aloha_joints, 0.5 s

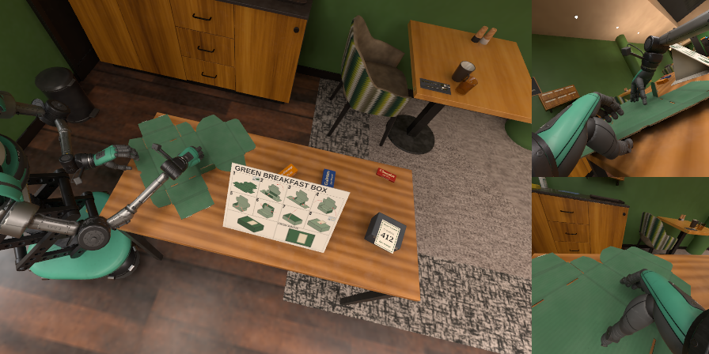R joints 56 31 -29 76 68 -62 5, 668 -150 37, -7 46 -88, 95 30 9, 96, tips 15 -12 123, 21 103 125, 4 106 125, -12 107 122, -28 104 102. L joints 49 23 -85 121 -42 -82 90, 456 -83 48, 68 -25 -69, -71 -1 -71, 48, tips 15 -16 124, 21 -79 125, 4 -79 125, -13 -79 122, -27 -81 109. Torso joints 169. Base. Camera 566 -849 1065, 31 38 -87, 86 -51 9
[0.863, 0.396, -1.485, 2.117, -0.740, -1.431, 1.566, 0.50, 0.015, -0.016, 0.124, 0.021, -0.079, 0.125, 0.004, -0.079, 0.125, -0.013, -0.079, 0.122, -0.027, -0.081, 0.109, 0.986, 0.533, -0.503, 1.322, 1.184, -1.090, 0.083, 1.00, 0.015, -0.012, 0.123, 0.021, 0.103, 0.125, 0.004, 0.106, 0.125, -0.012, 0.107, 0.122, -0.028, 0.104, 0.102, 0.169, 0.000, 0.000, 0.000]

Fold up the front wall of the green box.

[0.855, 0.409, -1.485, 2.076, -0.753, -1.388, 1.605, 0.50, 0.015, -0.016, 0.124, 0.021, -0.078, 0.125, 0.004, -0.079, 0.125, -0.013, -0.079, 0.122, -0.027, -0.081, 0.109, 0.971, 0.506, -0.510, 1.263, 1.156, -1.033, 0.074, 1.00, 0.015, -0.011, 0.123, 0.021, 0.106, 0.124, 0.004, 0.106, 0.125, -0.013, 0.106, 0.122, -0.028, 0.104, 0.103, 0.168, 0.000, 0.000, 0.000]
